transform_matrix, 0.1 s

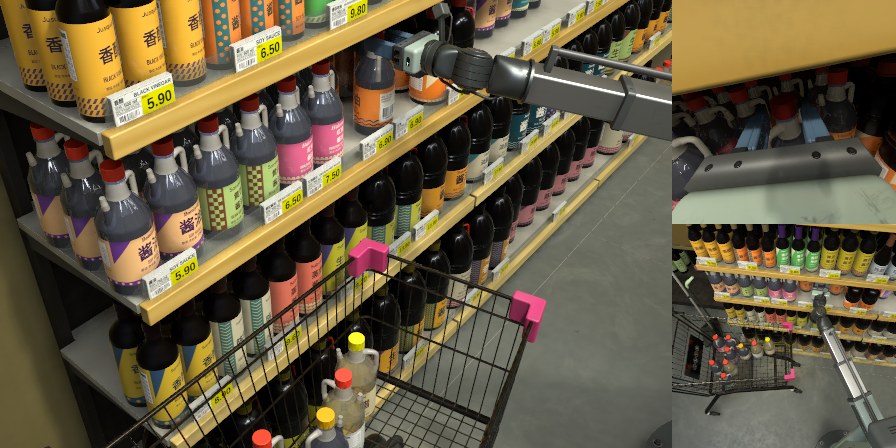R 387 923 1133, 71 70 -1, 70 -71 0, 44. Camera -976 1124 1708, 80 -7 -60, -8 -100 0
matrix: 0.007 0.704 0.711 0.387 0.004 -0.711 0.704 0.923 1.000 -0.002 -0.008 1.133; gripper: 0.044

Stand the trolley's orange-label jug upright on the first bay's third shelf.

matrix: 0.005 0.704 0.711 0.387 0.005 -0.711 0.704 0.923 1.000 0.000 -0.008 1.133; gripper: 0.056
